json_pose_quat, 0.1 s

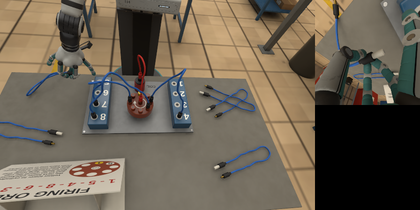R 531 -266 925, 5 -28 -96, 100 6 4, 17, tips 0 -17 147, 95 -31 142, 9 13 146, -9 13 146, -89 -29 145. Base. Camera 1055 63 1537, -54 9 -84, -2 99 12
{"arm": {"position": [0.531, -0.266, 0.925], "rotation": [0.114, 0.681, 0.718, -0.084], "gripper": 0.017, "thumb": [0.000, -0.017, 0.147], "index": [0.095, -0.031, 0.142], "middle": [0.009, 0.013, 0.146], "ring": [-0.009, 0.013, 0.146], "little": [-0.089, -0.029, 0.145]}, "base": [0.000, 0.000, 0.000]}

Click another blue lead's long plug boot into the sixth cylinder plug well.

{"arm": {"position": [0.526, -0.254, 0.925], "rotation": [0.165, 0.646, 0.735, -0.128], "gripper": 0.002, "thumb": [0.000, -0.005, 0.140], "index": [0.090, -0.029, 0.145], "middle": [0.007, 0.005, 0.142], "ring": [-0.006, 0.003, 0.141], "little": [-0.090, -0.029, 0.145]}}
